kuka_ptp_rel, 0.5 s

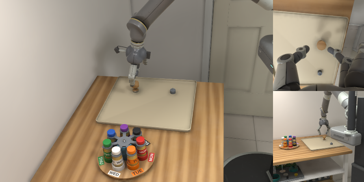R joints 5 50 -14 88 5 40 68, 695 -179 97, 15 -7 -99, -24 -97 3, 60, tips 0 -42 176, 30 125 157, 0 41 178, -30 124 157. Torso joints 882. Camera 649 1055 864, 3 -82 -57, -100 2 -8

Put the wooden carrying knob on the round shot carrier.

PTP_REL {A1 0.85, A2 1.43, A3 -0.20, A4 -0.73, A5 0.74, A6 -1.23, A7 0.18}
GRIP(60.5)
